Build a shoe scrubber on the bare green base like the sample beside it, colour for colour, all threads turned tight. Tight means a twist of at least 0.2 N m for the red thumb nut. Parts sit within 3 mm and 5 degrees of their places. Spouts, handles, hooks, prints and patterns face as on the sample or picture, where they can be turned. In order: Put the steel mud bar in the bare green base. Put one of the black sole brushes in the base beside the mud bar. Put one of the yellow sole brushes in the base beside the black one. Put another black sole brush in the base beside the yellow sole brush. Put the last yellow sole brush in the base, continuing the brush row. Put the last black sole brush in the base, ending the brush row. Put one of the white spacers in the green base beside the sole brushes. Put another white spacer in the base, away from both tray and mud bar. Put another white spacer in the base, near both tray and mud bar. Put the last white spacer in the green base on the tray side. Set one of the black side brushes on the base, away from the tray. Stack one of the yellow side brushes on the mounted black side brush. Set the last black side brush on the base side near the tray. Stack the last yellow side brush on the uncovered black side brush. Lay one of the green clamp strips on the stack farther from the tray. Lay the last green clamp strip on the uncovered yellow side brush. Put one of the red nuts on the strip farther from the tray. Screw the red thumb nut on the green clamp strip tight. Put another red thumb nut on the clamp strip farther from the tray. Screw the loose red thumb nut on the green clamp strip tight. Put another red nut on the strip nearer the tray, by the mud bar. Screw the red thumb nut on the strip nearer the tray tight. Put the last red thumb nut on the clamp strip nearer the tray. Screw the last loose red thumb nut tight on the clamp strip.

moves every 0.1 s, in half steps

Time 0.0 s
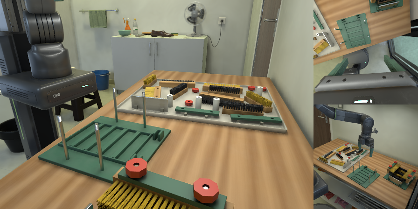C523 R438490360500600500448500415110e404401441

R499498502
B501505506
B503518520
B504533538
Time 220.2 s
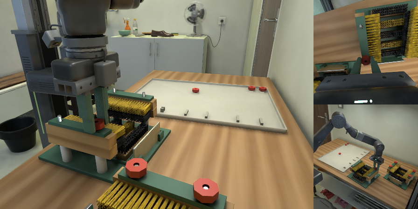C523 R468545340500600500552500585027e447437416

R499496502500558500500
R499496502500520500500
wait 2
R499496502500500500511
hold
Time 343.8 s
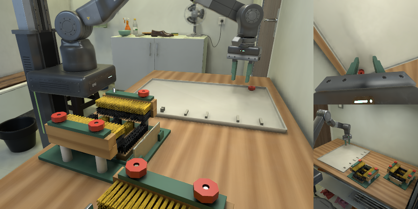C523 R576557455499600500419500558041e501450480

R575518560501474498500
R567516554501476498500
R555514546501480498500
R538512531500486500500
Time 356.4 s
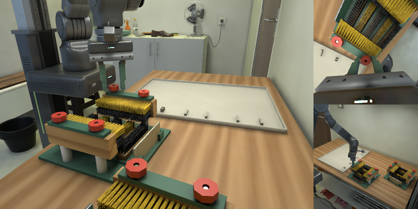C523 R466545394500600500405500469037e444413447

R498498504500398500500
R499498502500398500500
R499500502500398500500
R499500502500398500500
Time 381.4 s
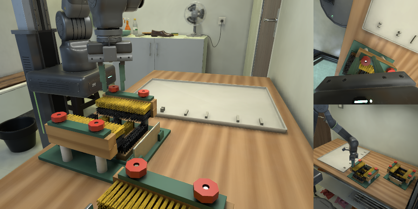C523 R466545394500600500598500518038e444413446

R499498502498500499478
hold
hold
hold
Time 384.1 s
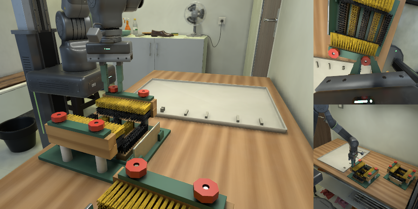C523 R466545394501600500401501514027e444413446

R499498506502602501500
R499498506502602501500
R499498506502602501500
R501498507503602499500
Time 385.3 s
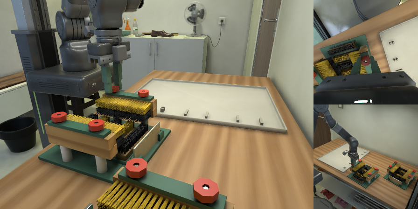C523 R465545394500600500557500582027e444413446

hold
R501498503501500498511
hold
hold
hold
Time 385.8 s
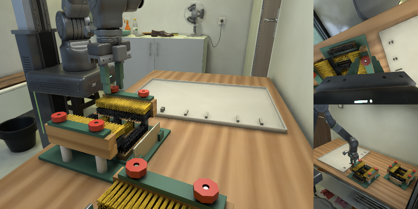C523 R466545394500600500557500582038e444413446

hold
hold
R499500502500456500500
R499500502500412500500
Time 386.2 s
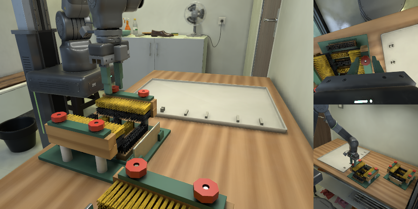C523 R466546394500600500536500593038e444413446

R499498502498398499500
R499498502498398499500
R499498502500398500500
R499500502500398500500
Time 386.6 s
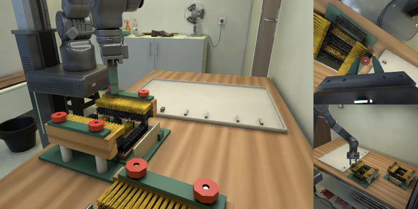C523 R466545394500600500460500592038e444413446

R499500502500396500500
R498498504500396500500
R499498502498398499500
R499500502498398499500
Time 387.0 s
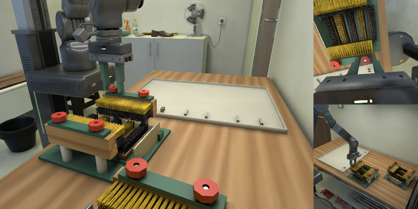C523 R466546394501600500407501537038e444413446

R499500502500398500500
R499498502500404500500
R499498502500440500500
hold
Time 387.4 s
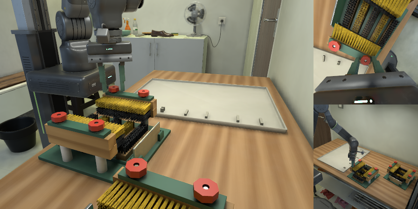C523 R466546394500600501402501482038e444413446

hold
R499498502498500499478
hold
hold
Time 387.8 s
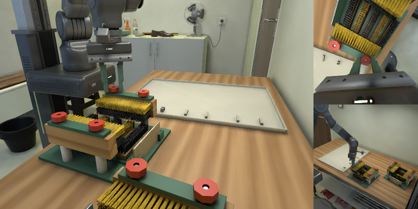C523 R466546394501600500402501482027e444413446

hold
hold
hold
R499498502500538500500
R499500502500578500500
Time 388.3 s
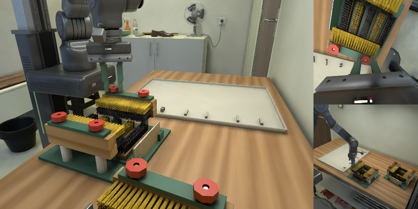C523 R466546394501600500400501502027e444413446

R499500502500590500500
R499500502502592501500
R499500502502592501500
R498500504500592500500
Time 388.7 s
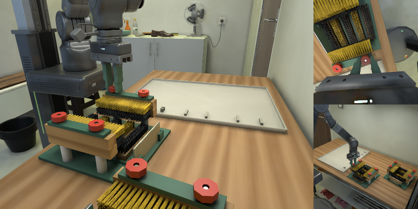C523 R466546394500600500424501565027e444413446

R498500504500594500500
R496500503500588500500
R496500503500556500500
R496500503500524500500
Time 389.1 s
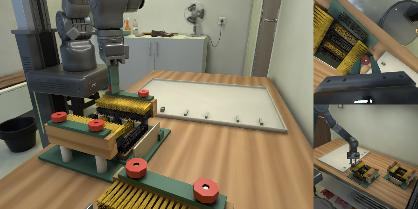C523 R466546394500600500462501593027e444413446

hold
hold
R496500503500540500500
R496500503501570498500
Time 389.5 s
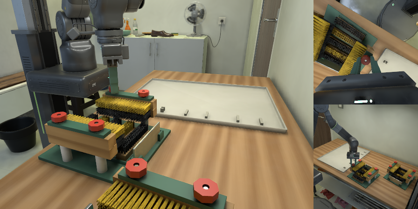C523 R466546394500600500480500598027e444413446

R496500503501554498500
R497500505500524500500
hold
hold
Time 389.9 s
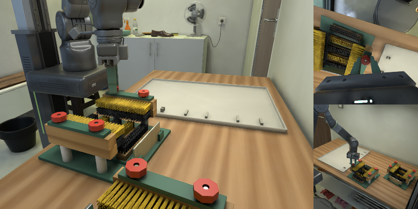C523 R466546394501600500495500600027e444413446

R497500505500506500511
hold
hold
hold
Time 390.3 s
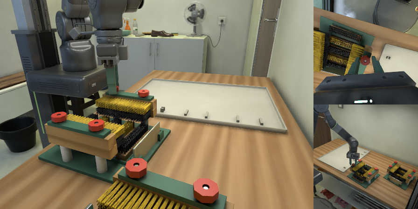C523 R466546394500600500497500600038e444413446

hold
hold
hold
hold
R499488502
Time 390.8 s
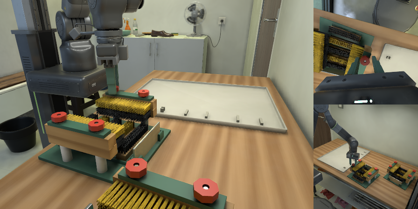C523 R466546394500600500498500600038e444413446

R499476502
R499458502
R496442505
R486436520
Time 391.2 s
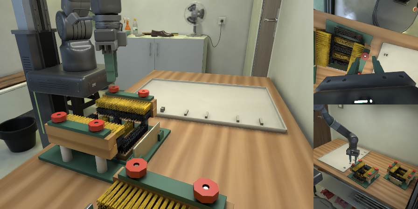C523 R465535395501600500498500600038e440410451

R477440540500500500540
R466442557500500500540
R461446563502500501540
R463454560502500501540
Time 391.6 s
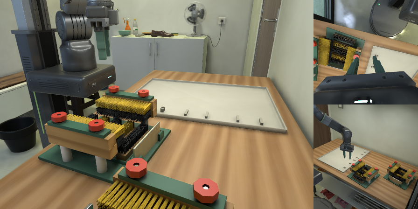C523 R458523407501600500498500600052e429402466

R470462550500500500539
R479474534
R488484521
R495494511
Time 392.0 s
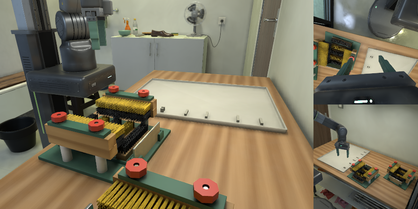C523 R454518413501600500498500600078e421399476

hold
hold
hold
hold
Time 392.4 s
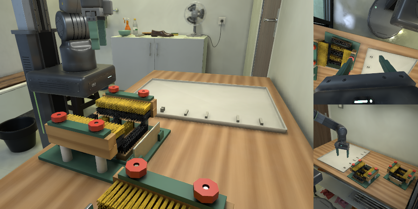C523 R454518414501600500498500600080e420399476

hold
hold
hold
hold
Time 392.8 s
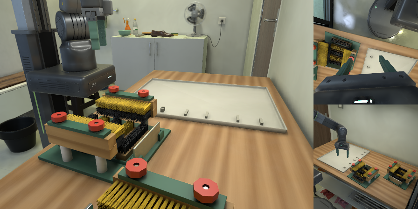C523 R454518414501600500498500600080e421399476

hold
hold
hold
hold
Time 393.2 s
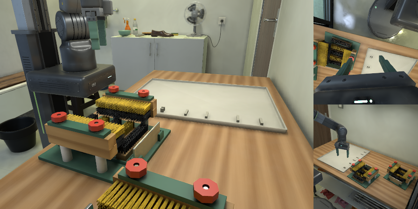C523 R454518414501600500498500600080e421399476

done
